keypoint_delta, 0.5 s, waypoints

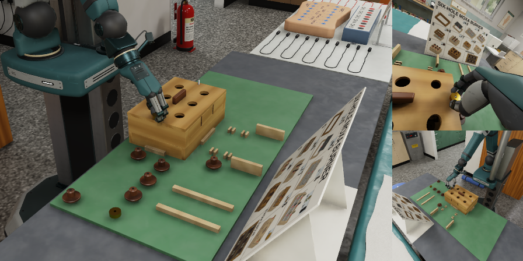R -81 544 949, 20 97 12, 50 0 -87, 15, tips 12 33 123, 24 62 125, 6 65 124. Base. Camera 664, 2 53 85, 100 -3 0

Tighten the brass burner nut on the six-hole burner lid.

R484505497536492491516492512t509528488i497488495m499484494 B500500500
